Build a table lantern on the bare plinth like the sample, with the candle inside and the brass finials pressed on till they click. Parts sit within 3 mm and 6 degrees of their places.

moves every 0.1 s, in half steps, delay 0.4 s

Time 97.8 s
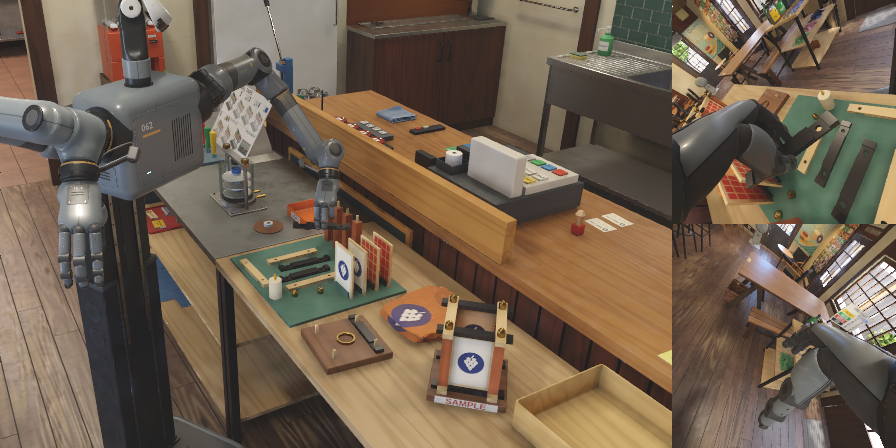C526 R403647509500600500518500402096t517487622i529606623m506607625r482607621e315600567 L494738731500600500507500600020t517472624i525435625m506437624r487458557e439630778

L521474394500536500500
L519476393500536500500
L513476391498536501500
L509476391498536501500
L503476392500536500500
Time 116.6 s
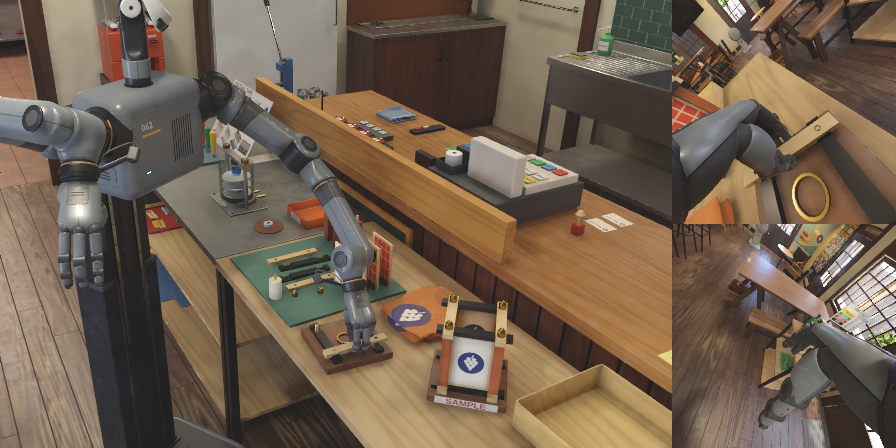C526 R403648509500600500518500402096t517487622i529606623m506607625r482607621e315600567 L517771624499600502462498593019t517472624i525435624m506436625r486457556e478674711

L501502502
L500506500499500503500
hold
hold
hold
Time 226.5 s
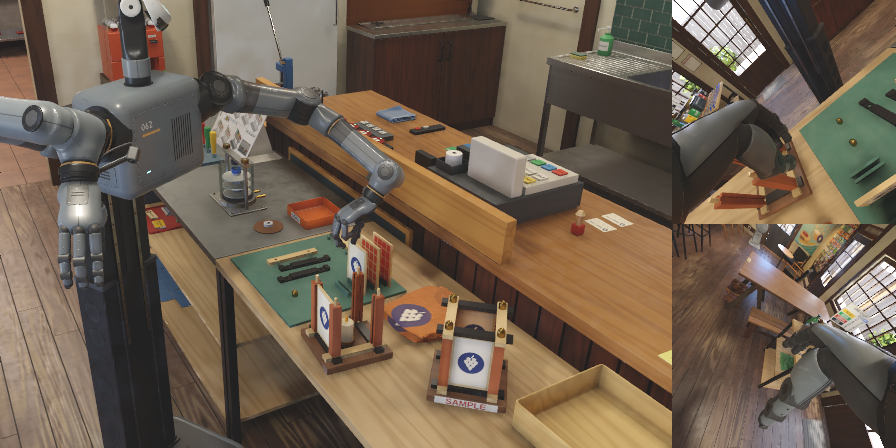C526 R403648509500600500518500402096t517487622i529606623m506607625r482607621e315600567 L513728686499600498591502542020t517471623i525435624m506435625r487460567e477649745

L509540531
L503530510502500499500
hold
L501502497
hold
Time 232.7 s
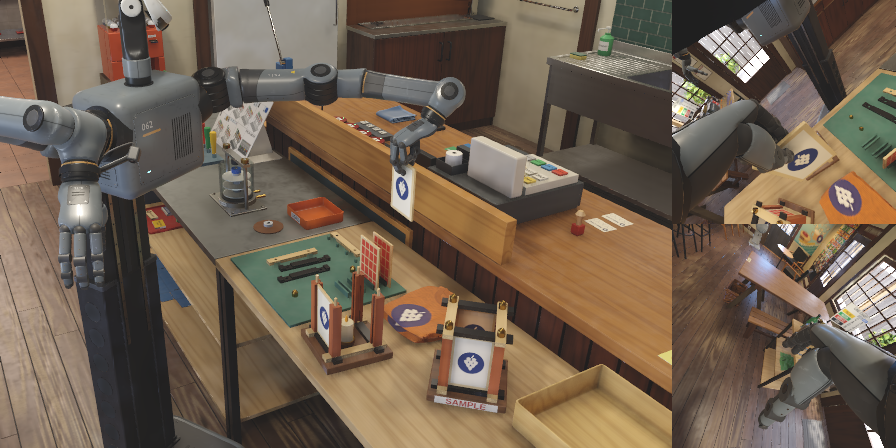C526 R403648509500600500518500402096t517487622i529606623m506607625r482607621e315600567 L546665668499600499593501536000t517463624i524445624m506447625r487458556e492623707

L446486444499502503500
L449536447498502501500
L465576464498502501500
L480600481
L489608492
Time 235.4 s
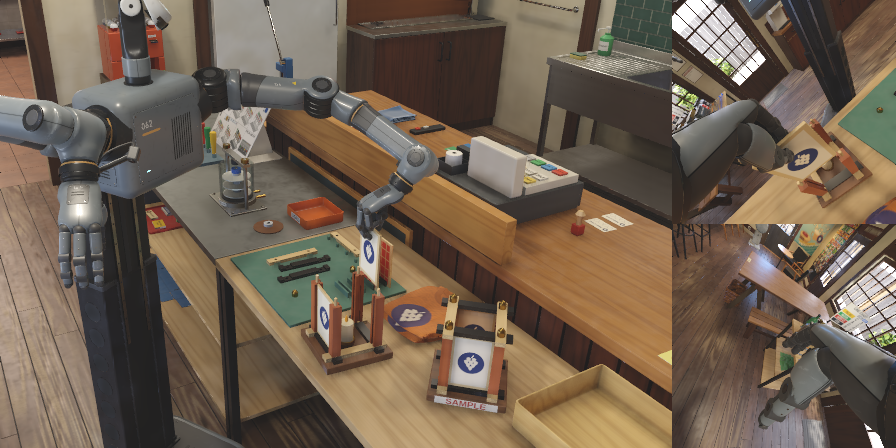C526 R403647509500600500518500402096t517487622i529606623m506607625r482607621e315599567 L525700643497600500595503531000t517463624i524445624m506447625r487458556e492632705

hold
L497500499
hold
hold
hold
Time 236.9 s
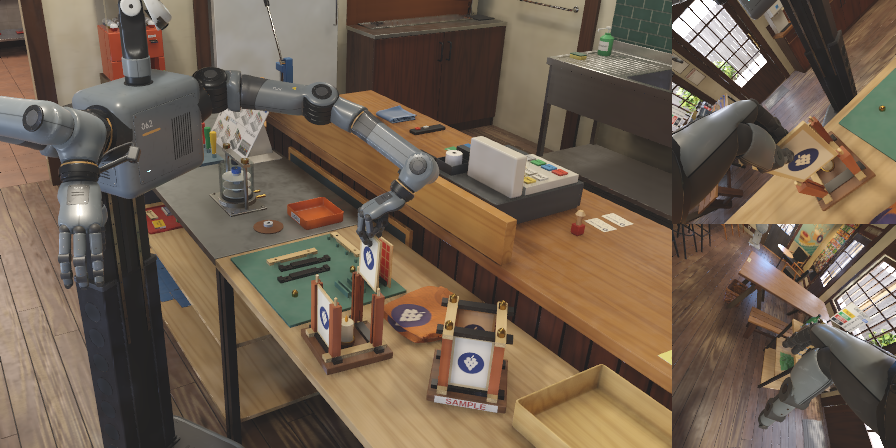C526 R403648509500600500518500402096t517487622i529606623m506607625r482607621e315599567 L526705643494600498595506531000t516463624i524445624m506447625r486457556e492635703

L500506500
L498508501
L500506500
L500504500
hold
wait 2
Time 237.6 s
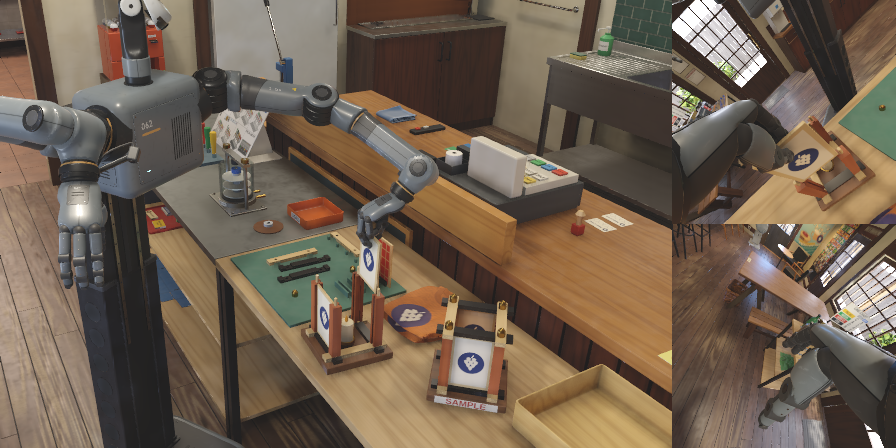C526 R403648509500600500518500402096t517487622i529606623m506607625r482607621e315599567 L525706643494600498595506531000t516463624i524445624m506447625r486457556e492636703

hold
L502500499
L504502498
L502504499
L500506500
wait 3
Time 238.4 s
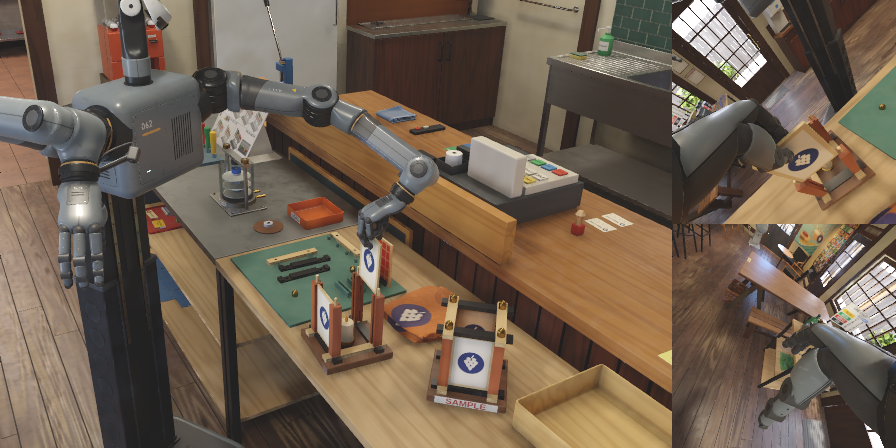C526 R403648509500600500518500402096t517487622i529606623m506607625r482607621e315599567 L526707643494600498595506531000t516463624i524445624m506447625r486457556e492637702

hold
hold
L497508504496500497500
L495518507493500495500
L494534510494502496500
L495550509496502497500
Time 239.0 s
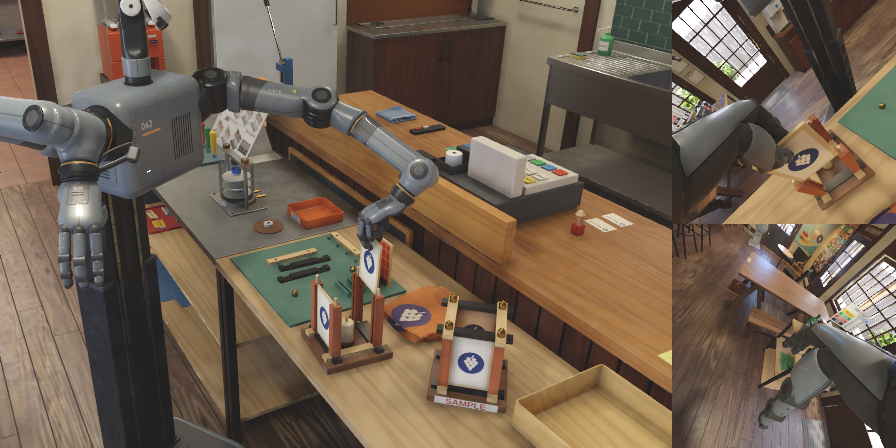C526 R403648509500600500518500402096t517487622i529606623m506607625r482607621e315599567 L526707643494600498595506531000t516463624i524445624m506447625r486457556e492637702

L497572504
L502588499
L501596497
L499592498
L498572501499500498500
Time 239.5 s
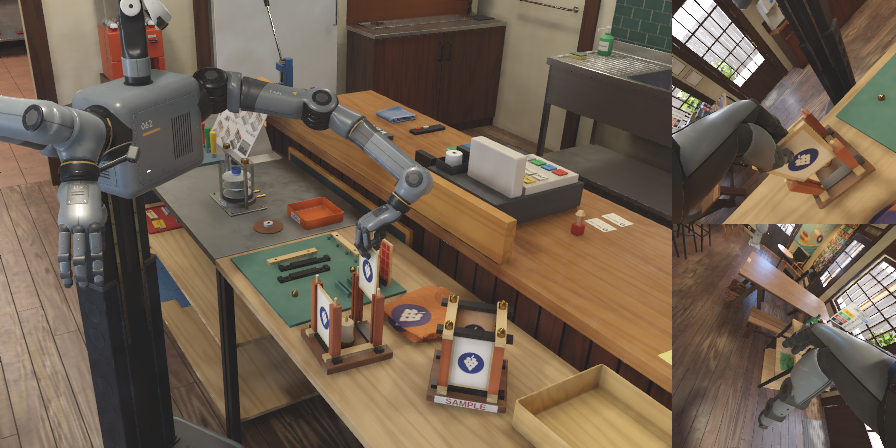C526 R403647509500600500518500402096t517487622i529606623m506607625r482607621e315599567 L525716644497600494595504530000t516463624i524445624m506447625r486457556e491640705

L500554500e474550460
L501534502e474542460
L500522500e477532467
Le486516480
hold
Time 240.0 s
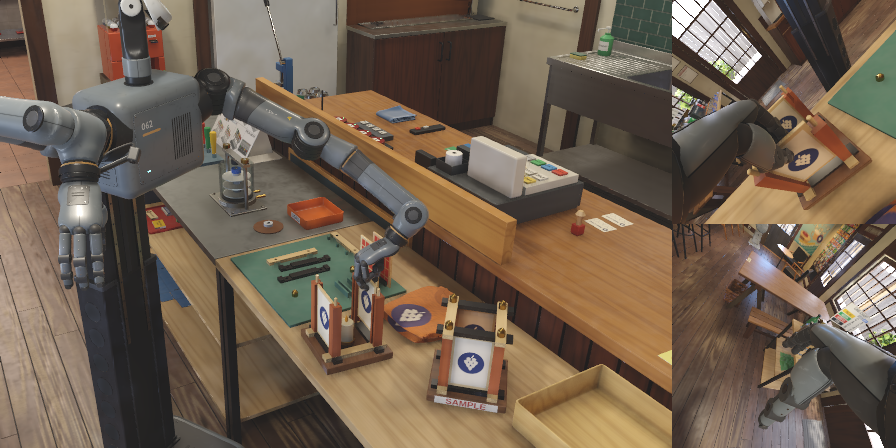C526 R403648509500600500518500402096t517487622i529606623m506607625r482607621e315599567 L525739644497600494595505530000t516463624i524445624m506447625r486457556e486657694

hold
hold
hold
L500500500
Lt501489496i500505498m500506497
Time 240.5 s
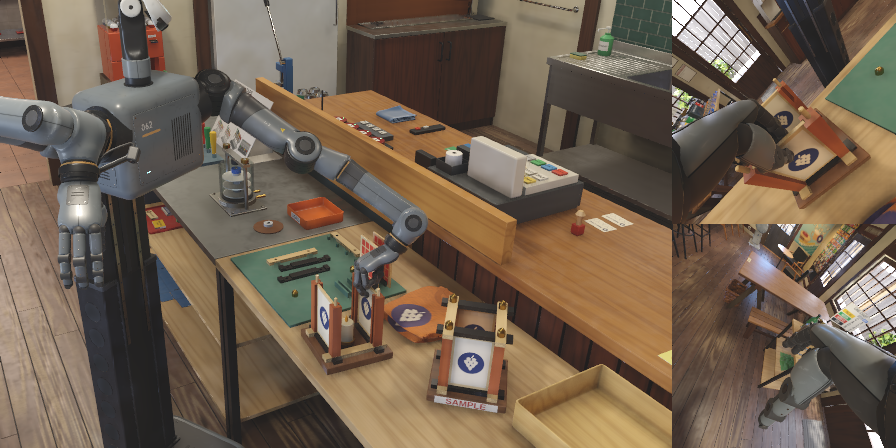C526 R403648509500600500518500402096t517487622i529606623m506607625r482607621e315600567 L525744644497600494595504530000t516463624i524445624m506447625r486457556e481664687

Lt500499500i500501500m500501500
Lt500501500i500499500m500499500
Lt500501500i500498500m500498500
Lt500501500i500498500m500498500
Lt500502500i500497500m500497500
Lt500508499i501492500m500490499r500501504
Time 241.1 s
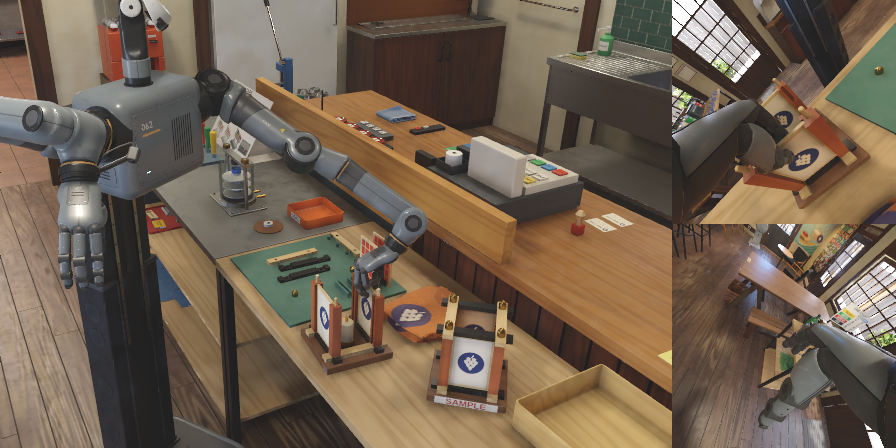C526 R403648509500600500518500402096t517487622i529606623m506607625r482607621e315600567 L525744644497600494595504530003t516464624i524444625m506446626r486457556e481664686

Lt500506500i501494500m500491499r500503506
Lr500503507
Lm500498500r500501505
L501492502i500499500r500500504
L501478502r500500503
L501452502
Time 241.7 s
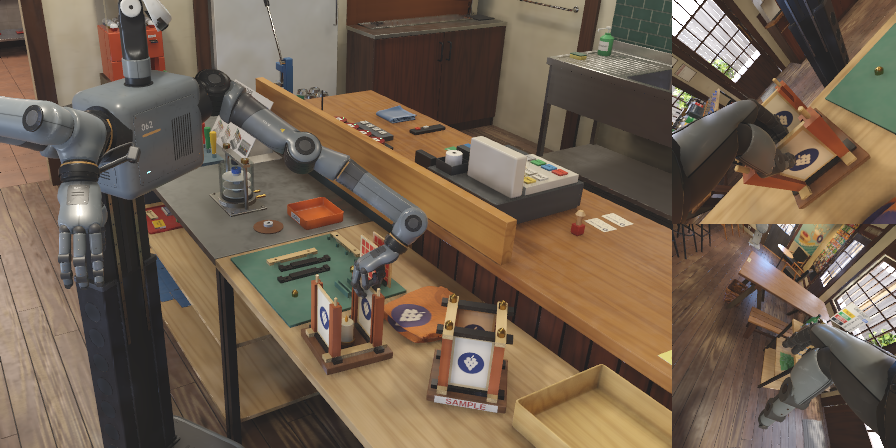C526 R403648509500600500518500402096t517487622i529606623m506607625r482607621e315600567 L525744644497600494595504530014t516469624i525438625m506439625r487458558e481664686

L499422507
L500412527500498500500
L500416555500496500500
L502434581501496502500
L505456600503494501500
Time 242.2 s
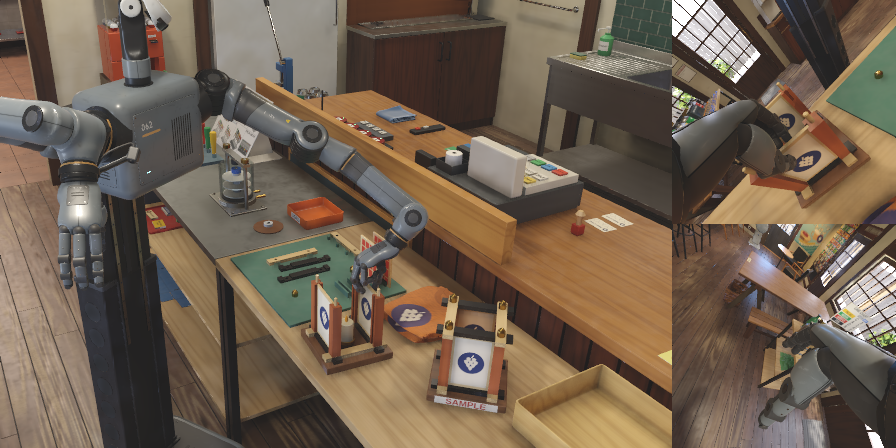C526 R403648509500600500518500402096t517487622i529606623m506607625r482607621e315600567 L525738644498600494595504530020t516472624i525435625m506435625r487460566e486656694

L504474609503494501500
L505486611503494501500
L506494613503494501500
L506500613503492501500
L504508609504494500500
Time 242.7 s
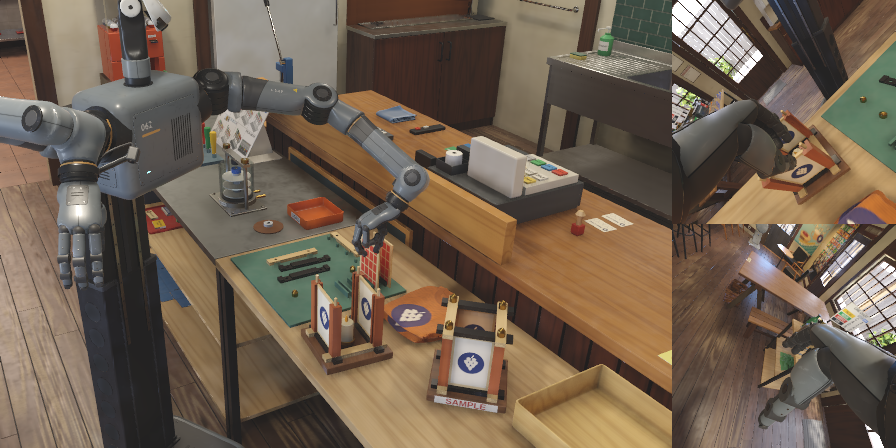C526 R402648509500600500518500402096t517487622i529606623m506607625r482607621e315600567 L526720658499600495595503532020t516472624i525435625m506435625r487460566e491638718

L504518609504494500500
L504532605504494498500
L505548598502494499500
L506564580502496499500
L504578554502498499500
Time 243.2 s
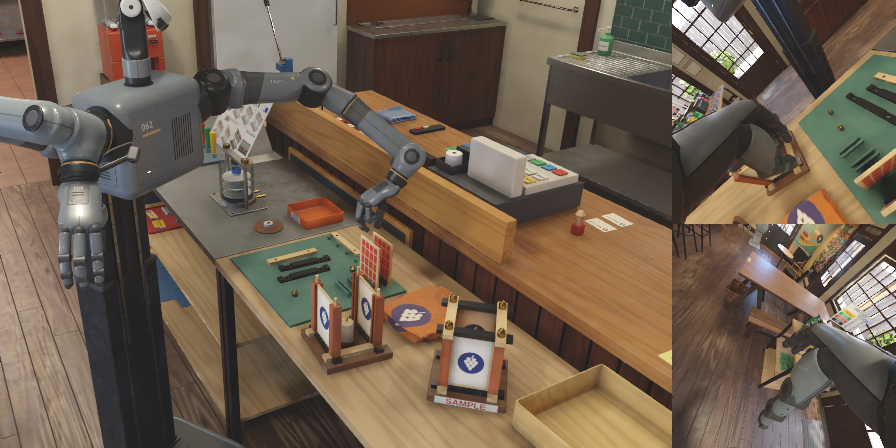C526 R403648509500600500518500402096t517487622i529606623m506607625r482607621e315600567 L528718689499600497592502539020t516472624i525435625m506435625r487460566e485633736

L503576530502498499500
L501556511
L501532502
L500512500
hold
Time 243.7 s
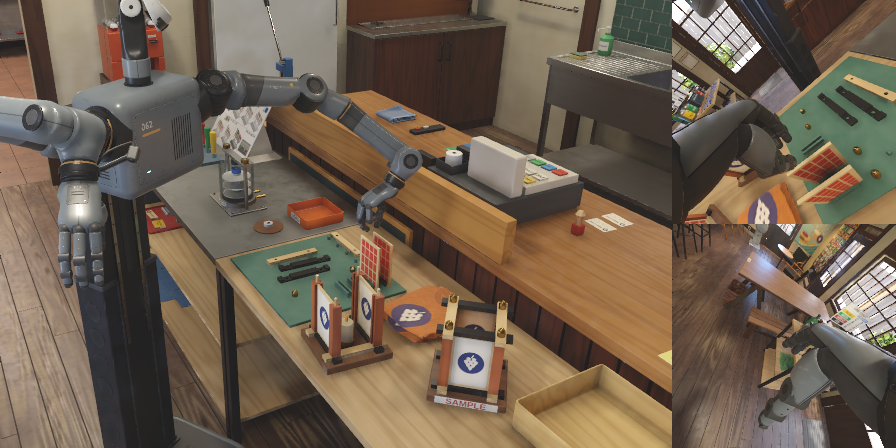C526 R403647509500600500518500402096t517487622i529606623m506607625r482607621e315600567 L530733715500600499590500543020t516472624i525435625m506435625r487460566e482641740

hold
hold
hold
L496508497
L494516496502502499500
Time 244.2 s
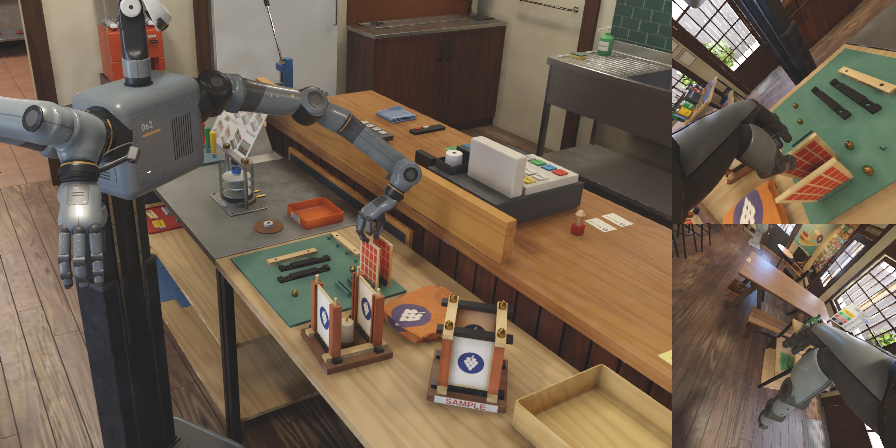C526 R403648509500600500518500402096t517487622i529606623m506607625r482607621e315600567 L530741717500600499590500544020t516472624i525435625m506435625r487460566e483648737

L496530497
L499538498500500500500
L498534501
L500524500
L500512500
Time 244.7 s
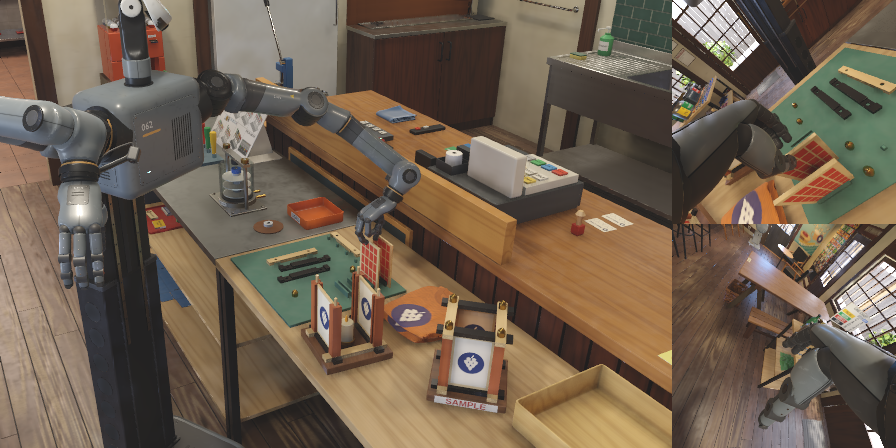C526 R403648509500600500518500402096t517487622i529606623m506607625r482607621e315600567 L529743716501600500590500543020t516472624i525435625m506435625r487460566e483648737

L500504500
hold
hold
Lt501495500i500503500m500503500
Lt501493500i499505500m500506500
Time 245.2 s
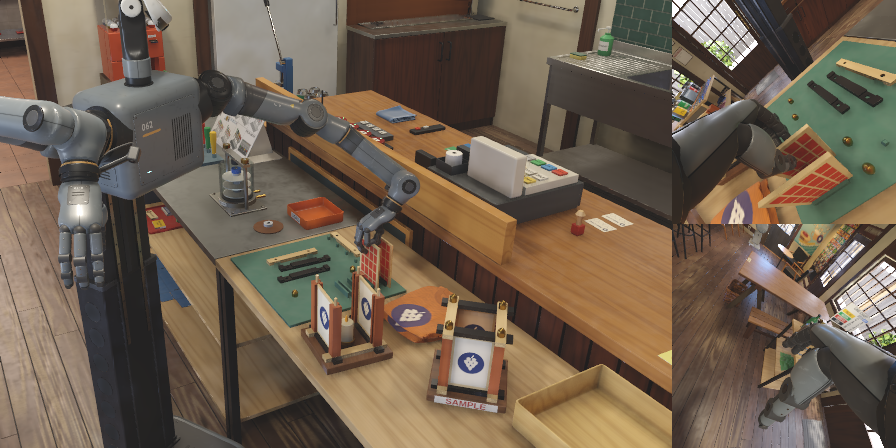C526 R403648509500600500518500402096t517487622i529606623m506607625r482607621e315600567 L529750716500600500590500543020t516472624i525435625m506435625r487460566e482655733

Li499505500
Lt500494500i499506500m500506500
Lt500494500i499506500m500506500
Lt500494500i499506500m500506500
Lt500498499i500502499
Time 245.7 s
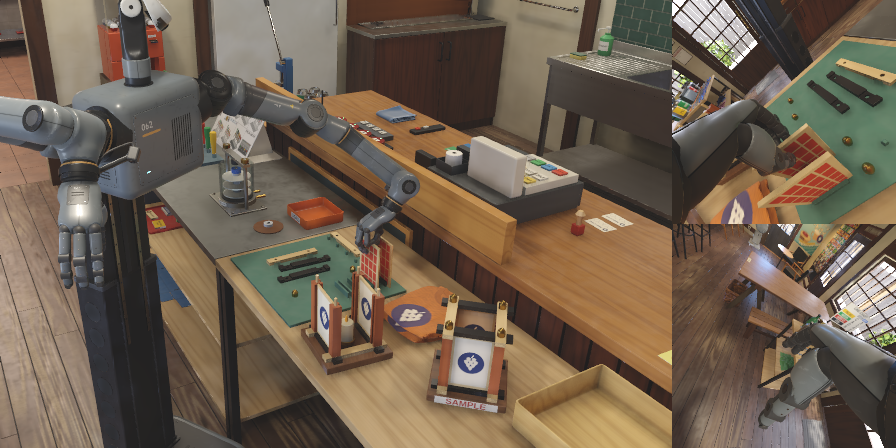C526 R403648509500600500518500402096t517487622i529606623m506607625r482607621e315600567 L529750716500600500590500543012t517467624i525438625m506439625r487460566e482655732

Lt501490497i500505498m500503498r500500499
Lt502482493i499508497m500506496r500500497
Lt503477490i499511496m500509494
Lr500500497
Li499512495m500511495r500500497
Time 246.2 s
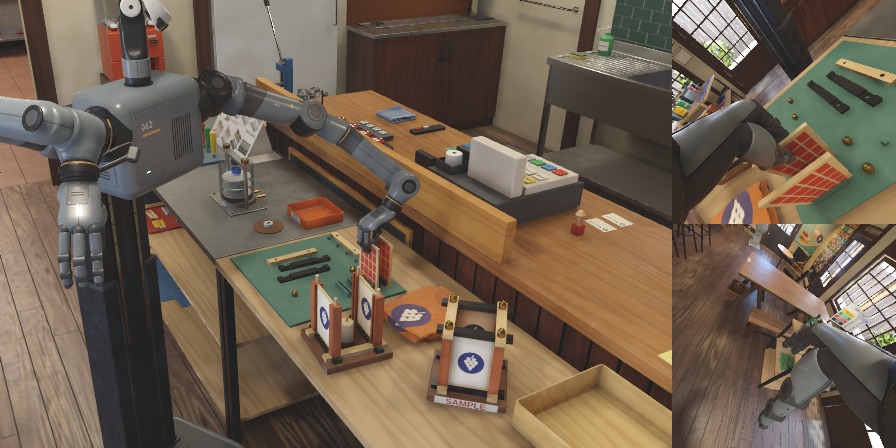C526 R403648509500600500518500402096t517487622i529606623m506607625r482607621e315600567 L529750716500600500590500543003t517464625i524444625m506445626r487460566e482655732

Lt502479492m500510495r500500497
L500498500r500500497
L500486500
L500468500r500499497
L501440497
L506418490500496500500e503432530
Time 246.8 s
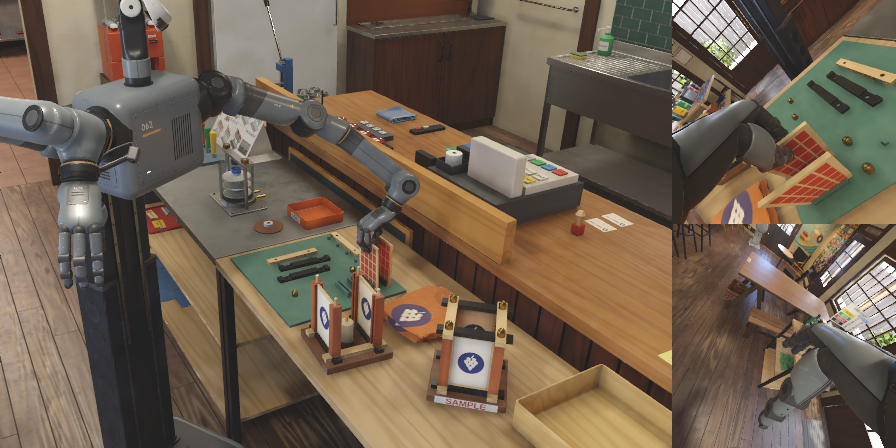C526 R403648509500600500518500402096t517487622i529606623m506607625r482607621e315600567 L529750716500600500590500543000t517461623i524444625m506445624r487460561e482655732

L516410474500488500500t503478491r500499499
L527412456498482501500
L541428438498474501500
L552448424501468502500r500499499
L553462416501466502500
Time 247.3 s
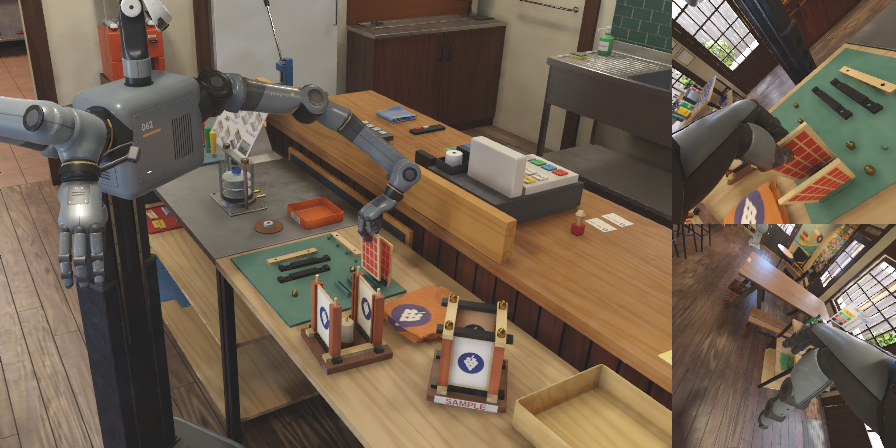C526 R403647509500600500518500402096t517487622i529606623m506607625r482607621e315600567 L530738715501600500590499544000t516462624i524444625m506445624r487459558e483644738

L548468412500464500500
L539470412499464498500
L529468414499464498500
L518468418497464499500
L509470418498462501500
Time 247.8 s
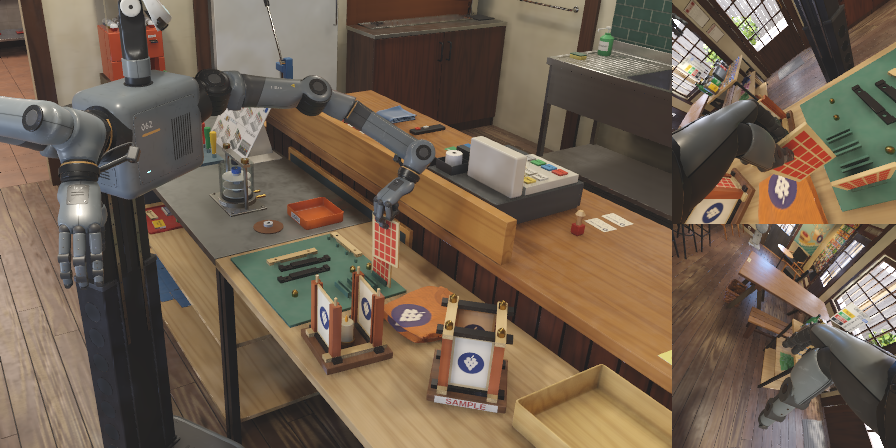C526 R403648509500600500518500402096t517487622i529606623m506607625r482607621e315600567 L541720698500600500576500565000t517461624i524444625m506445624r486457557e486639733

L501468420500462500500
L492470419499462498500e495466518
L481468420497464499500e495460518
L471470423497464499500e496464520
L465468424497462499500
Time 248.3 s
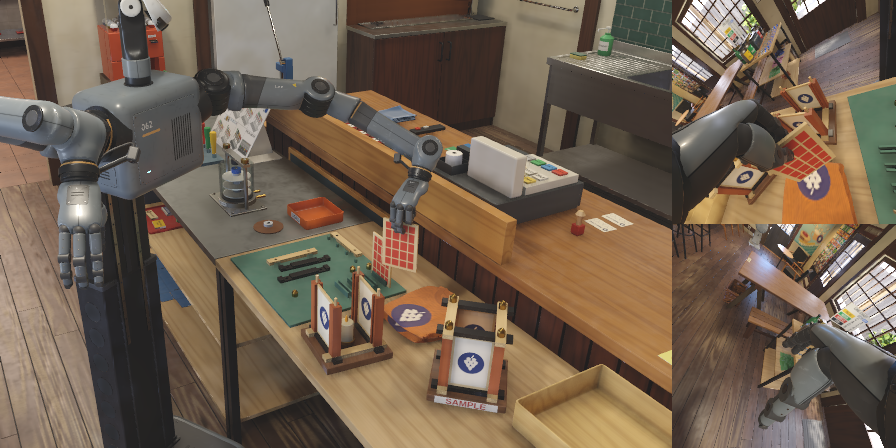C526 R402648509500600500518500402096t517487622i529606623m506607625r482607621e315600567 L548712674500600500549500587000t517461624i524444625m506445624r486457556e488637727

L459468425498462501500
L450468424498464501500
L443470425498462501500
L437470426496462502500
L431472427496464502500
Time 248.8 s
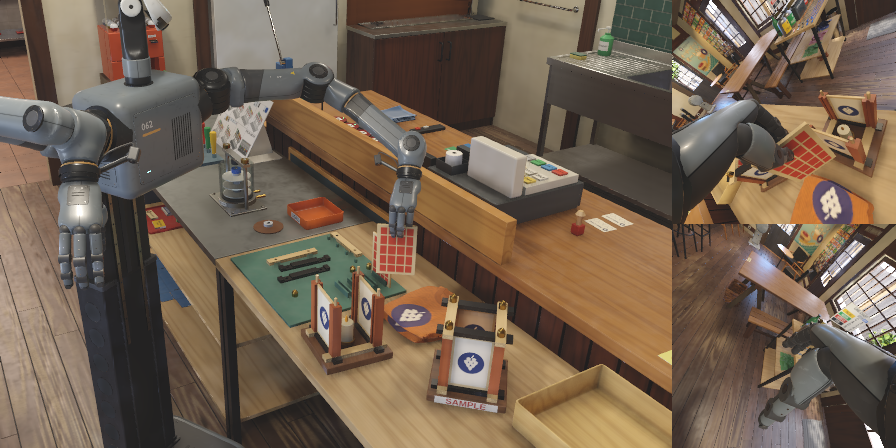C526 R403648509500600500518500402096t517487622i529606623m506607625r482607621e315600567 L543704654501600499519501598000t517461624i524444625m506445624r486457556e487628732

L430486434498466501500
L440504445498470501500
L464520467498482501500
L488526488
L499520498
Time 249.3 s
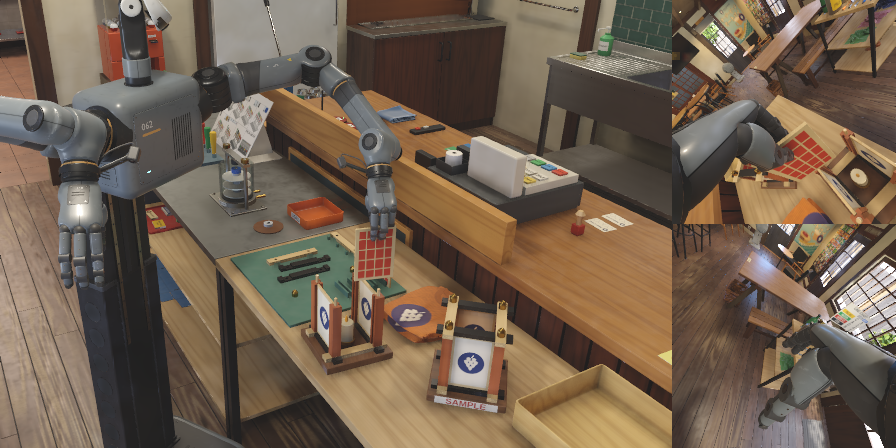C526 R403647509500600500518500402096t517487622i529606623m506607625r482607621e315599567 L526695632501600497480503598000t517461624i524444625m506445624r486457556e486616731

L502508504
hold
hold
hold
hold
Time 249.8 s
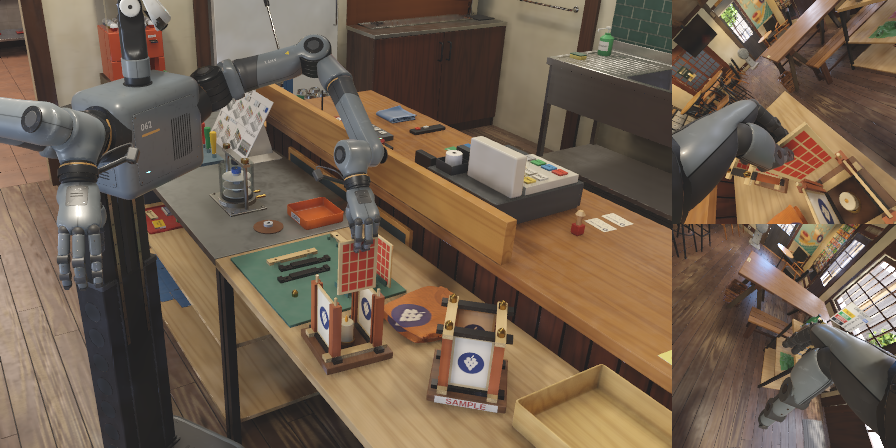C526 R402648508500600500518500402096t517487622i529606623m506607625r482607621e315599567 L517699624501600496467504594000t517461624i524444625m506445624r486457556e488609723

hold
hold
hold
hold
L497502499501498497500
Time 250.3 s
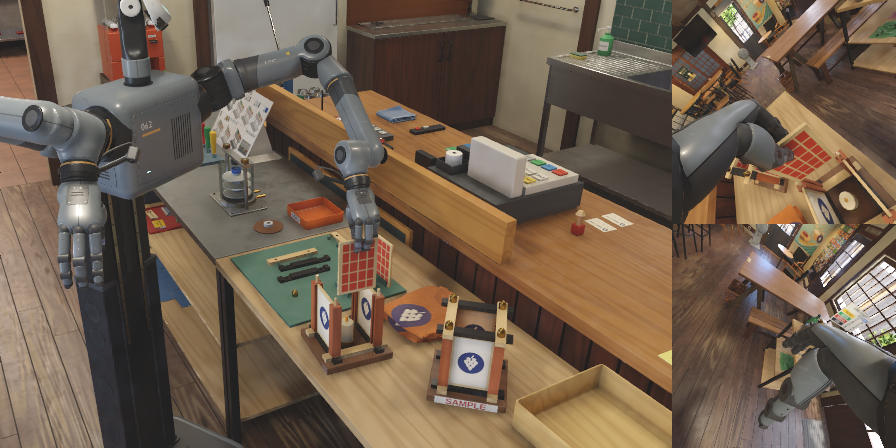C526 R402648509500600500518500402096t517487622i529606623m506607625r482607621e315599567 L517699624501600496467504594000t517461624i524444625m506445624r486457556e487609723

L495506498501498493500
L494512496501498493500t504478491
L496518497502498495500
L497520499
L501520502
